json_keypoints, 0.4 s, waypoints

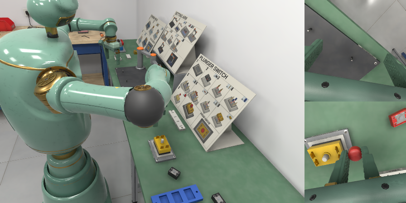R 395 -232 1000, 0 1 -100, 8 100 1, 23. L 358 401 1027, 1 0 -100, -38 93 -1, 110. Base. Camera 130 -827 1537, 32 77 -56, 93 -36 4
{"right": {"points": [395.3, -233.4, 1120.4, 393.2, -253.1, 1000.2, 396.6, -210.5, 1000.7]}, "left": {"points": [356.3, 401.0, 1146.8, 333.3, 461.0, 1026.4, 382.1, 340.5, 1027.3]}, "base": [0.0, 0.0, 0.000]}

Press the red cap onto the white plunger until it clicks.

{"right": {"points": [404.8, -301.3, 1105.2, 403.2, -311.2, 985.2, 404.9, -290.8, 985.2]}, "left": {"points": [356.5, 400.8, 1146.8, 333.4, 461.0, 1026.5, 382.2, 340.5, 1027.1]}}
